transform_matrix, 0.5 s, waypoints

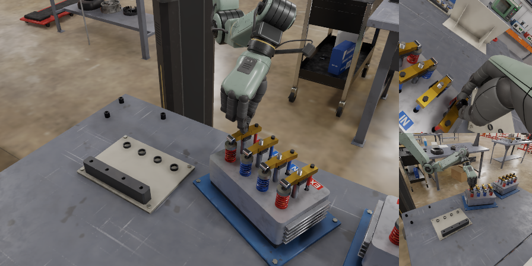R 656 -250 199, 2 -2 -100, 33 -94 3, 1, tips 12 41 149, 27 69 150, 8 54 85, -14 50 75. Base. Camera 1205 -687 703, -69 39 -61, 50 87 -1
matrix: 0.944 0.328 0.023 0.656 0.329 -0.944 -0.023 -0.250 0.014 0.029 -0.999 0.199; gripper: 0.001; thumb: 0.012 0.041 0.149; index: 0.027 0.069 0.150; middle: 0.008 0.054 0.085; ring: -0.014 0.050 0.075
base: 0.000 0.000 0.000

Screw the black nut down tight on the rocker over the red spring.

matrix: 0.944 0.328 0.023 0.655 0.328 -0.944 -0.023 -0.250 0.014 0.029 -0.999 0.199; gripper: 0.007; thumb: 0.020 0.036 0.148; index: 0.021 0.075 0.150; ring: -0.014 0.050 0.074
